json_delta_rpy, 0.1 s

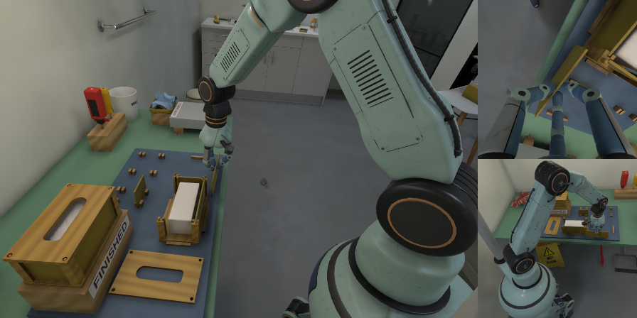R 476 -62 84, 0 0 -100, 81 59 0, 6, tips 0 -13 147, 10 6 147, -7 5 147. Base. Camera 63 403 572, 46 -66 -59, -78 -61 8

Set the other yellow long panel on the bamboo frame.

{"arm": {"position": {"x": -0.1, "y": 0.0, "z": 9.4}, "grip": 0.00, "thumb": {"thumb_x": 0.0, "thumb_y": 10.3, "thumb_z": -6.2}, "index": {"index_x": -13.0, "index_y": -8.1, "index_z": -10.2}, "middle": {"middle_x": 13.1, "middle_y": -7.7, "middle_z": -10.2}}}
